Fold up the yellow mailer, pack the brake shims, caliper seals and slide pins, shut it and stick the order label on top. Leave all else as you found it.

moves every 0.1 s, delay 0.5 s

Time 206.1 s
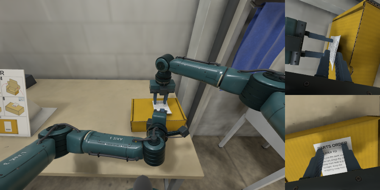C537 R521602363500600504600499504039e576544310 L521596341526527593501596472013e432585300 E500537

R501507482 L444484506494486503516e471490497
R500513490 L444485509494486502500
R500517497 L443485509494487502515
R500512500 L444485509494487503500
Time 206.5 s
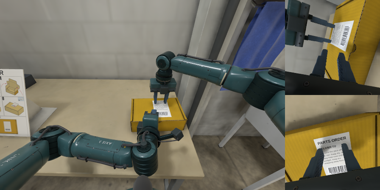C538 R521598359500600504600500504039e579543308 L509591334517531593502595468023e427585299 E500537

R500508500 L448487508494487503500
R500499499 L469492506496492502500
R501490497 L489497503
R501487489e507490497
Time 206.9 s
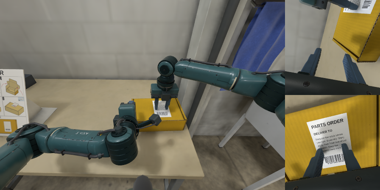C538 R522601351500600504600500504039e584544307 L485584336498540592506591460048e415581297 E500537

R501492482e510494496
R500501483e509499496
R500508488 Le499498501
R500514494
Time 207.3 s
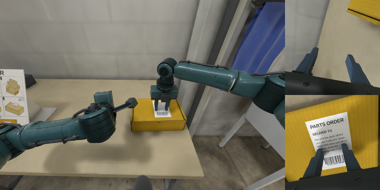C538 R522602351501600504600499504039e584544307 L465579338482547586510588454060e404576294 E500537

R500516498
R500511500
hold
R500509500
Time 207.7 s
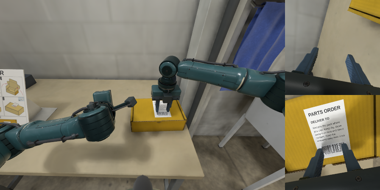C538 R522599345500600504600500504039e588542305 L465578339482547586510588454060e404576294 E500537

hold
hold
hold
hold
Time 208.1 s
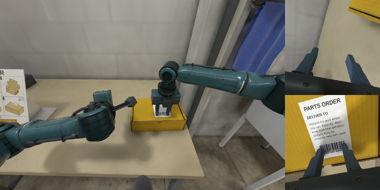C537 R522602344500600504600500504040e588544305 L465578339482547586510588454060e404576295 E500537

L500501502
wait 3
R500492500 L500500501
R502475500500499501510
R507463498501495501500
R514464495501490501520
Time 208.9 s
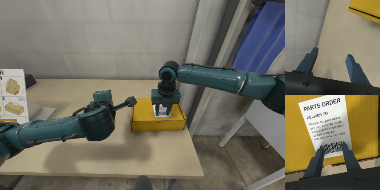C537 R522602344500600504600500504040e588544305 L465578339482547586510588454060e403576295 E500537

R520467494501485501500
R524470493502482501518
R525470492502481502500
R525470492502481502518
R526471492502481501500e521489483
